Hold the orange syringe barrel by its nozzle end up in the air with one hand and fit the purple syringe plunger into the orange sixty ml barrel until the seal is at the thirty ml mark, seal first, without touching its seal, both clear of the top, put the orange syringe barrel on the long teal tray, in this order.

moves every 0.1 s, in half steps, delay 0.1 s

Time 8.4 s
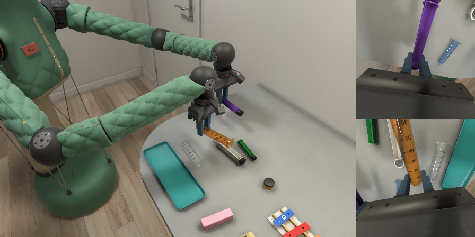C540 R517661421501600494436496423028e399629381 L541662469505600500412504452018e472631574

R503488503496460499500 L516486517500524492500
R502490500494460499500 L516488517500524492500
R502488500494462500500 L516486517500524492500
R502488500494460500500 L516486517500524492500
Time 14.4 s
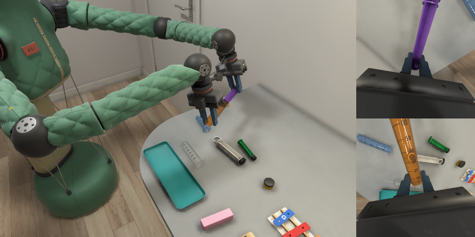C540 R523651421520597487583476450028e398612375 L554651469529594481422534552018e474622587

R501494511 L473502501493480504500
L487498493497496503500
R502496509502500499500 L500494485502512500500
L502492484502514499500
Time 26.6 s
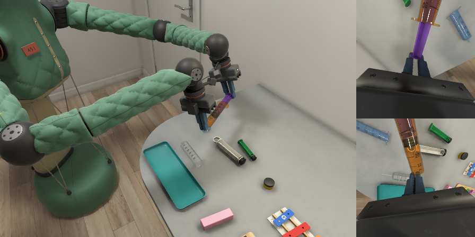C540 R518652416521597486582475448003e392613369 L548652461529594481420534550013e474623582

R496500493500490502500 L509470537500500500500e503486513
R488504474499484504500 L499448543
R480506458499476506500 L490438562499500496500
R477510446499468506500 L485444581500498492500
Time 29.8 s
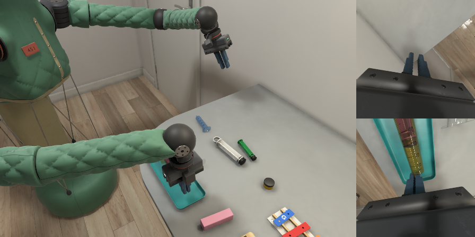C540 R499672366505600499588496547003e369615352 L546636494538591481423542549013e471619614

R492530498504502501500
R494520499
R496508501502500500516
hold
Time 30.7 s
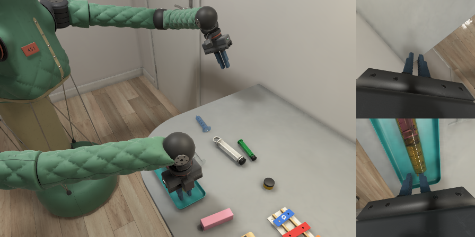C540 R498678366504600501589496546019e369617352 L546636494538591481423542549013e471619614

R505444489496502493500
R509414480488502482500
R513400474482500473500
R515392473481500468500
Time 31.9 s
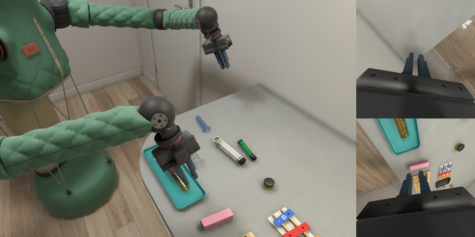C540 R503645356534592482585478547019e359605345 L546636493538591481423542549013e471619614

hold
hold
hold
hold
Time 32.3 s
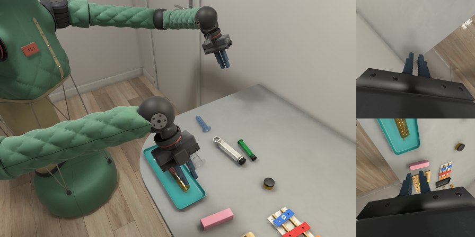C540 R503645356534592482585478548019e359605345 L546636493538591481423542549013e471619614

hold
hold
hold
hold
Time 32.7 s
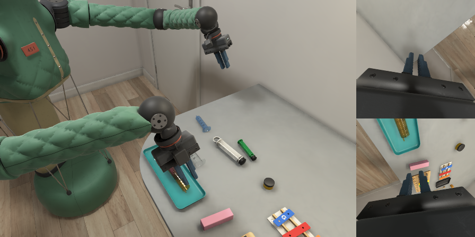C540 R503645356534592482585478548019e359605345 L546636493538591481423542549013e471619614

done
